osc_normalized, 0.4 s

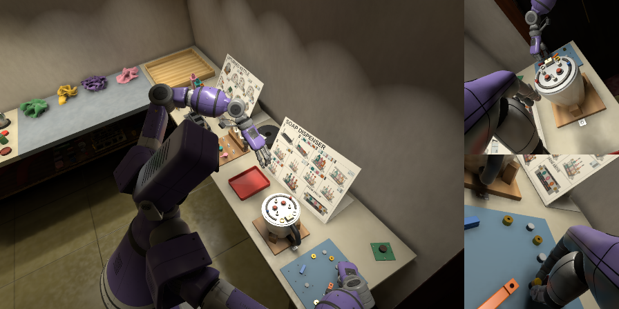R 531 -358 23, 0 0 -100, 64 77 0, 1, tips 15 35 124, 16 57 124, 6 43 72, -10 40 64. L 486 149 264, 0 0 -100, -17 98 0, 96, tips 15 12 123, 21 -106 124, 4 -106 125, -13 -107 122. Base. Camera 111 -538 1151, 25 63 -74, 87 -48 -11

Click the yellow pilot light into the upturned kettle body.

[-0.049, 0.153, 0.245, 0.000, 0.000, 0.000, 0.99, 0.003, 0.009, 0.001, 0.003, -0.014, -0.001, 0.001, 0.001, -0.026, 0.000, 0.000, -0.017, 0.000, 0.000, 0.000, 0.000, 0.000, 0.000, -1.00, 0.000, 0.000, 0.000, 0.000, 0.000, 0.000, 0.000, 0.000, 0.000, 0.000, 0.000, 0.000, 0.000, 0.000, 0.000]
